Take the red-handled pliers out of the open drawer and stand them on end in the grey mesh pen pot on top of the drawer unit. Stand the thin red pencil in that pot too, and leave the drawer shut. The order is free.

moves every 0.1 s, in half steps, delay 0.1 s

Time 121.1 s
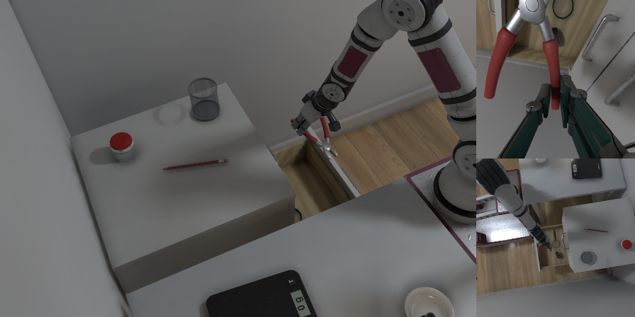C551 R525805529464589527426491433013e576673488

R465398516510474509500
R465394516512474511500
R465394516512474511500
R467396516511474513500
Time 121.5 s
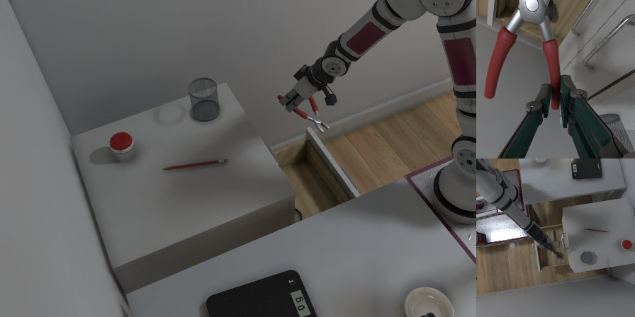C551 R517783533453584526442493419013e593665487

R469392517513474516500e577490521
R471396516512474517500e571494520
R472402512512476517500e564500524
R479422509509482515500
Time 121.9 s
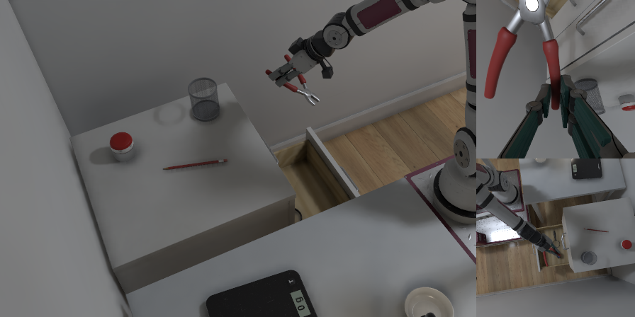C551 R510761536439576523459496409013e609662491

R485442509508488510500
R493468504
R500488500501498502500
R502496499
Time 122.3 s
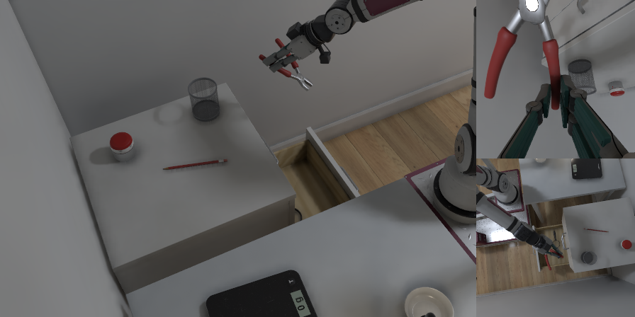C551 R507751537433571522467498406013e617662494

hold
R498494500500500502500
R485486494502496507500
R468478490507492514500
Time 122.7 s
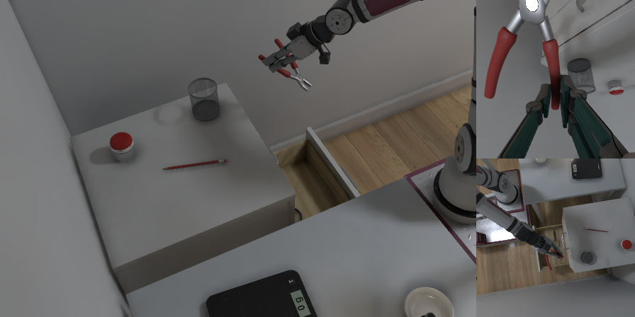C551 R506751537432570522467497406013e618663495

R450468485511490521500
R439460481514490528500
R432456477515488531500
R432456477516488533500
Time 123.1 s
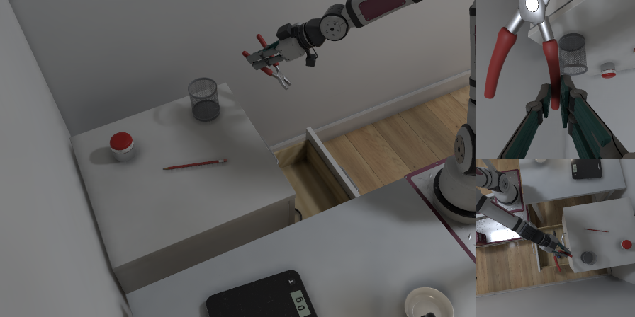C551 R494745534419555521475501403013e616665498

R431456479516490533500
R431456479516490533500
R431456479518492533500
R433456479519494532500
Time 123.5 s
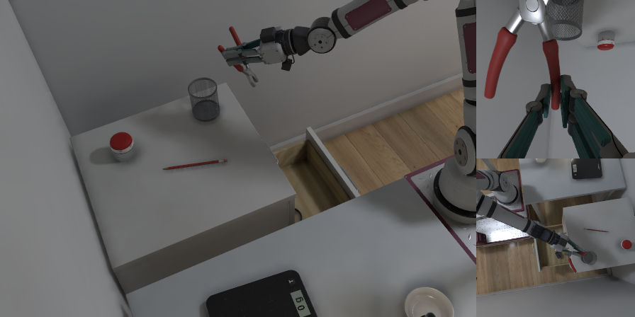C551 R478736529407531520482508402013e609669504

R432456477519494532500e449534531
R434460477519494532500
R441486479517496529500
R454514484513498524500
